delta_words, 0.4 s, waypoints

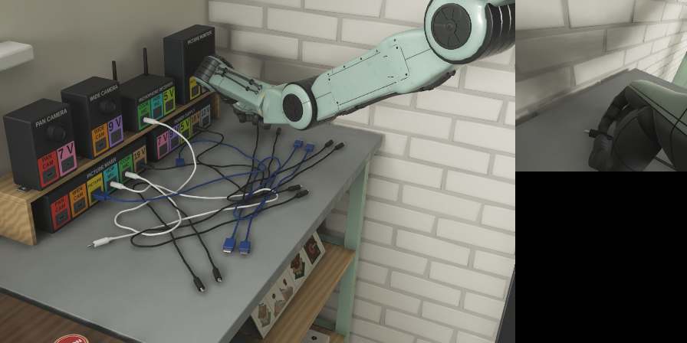R 13 684 1619, -4 85 52, 100 0 7, 0, tips 23 41 128, 25 67 130, 8 53 80, -14 50 71. Base. Camera 707, 1 46 89, 100 -2 0

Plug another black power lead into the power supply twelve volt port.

R left 15 up 14 near 10 ccw 16 open 1t501507498i500494497m500501497r500501497 B500500500
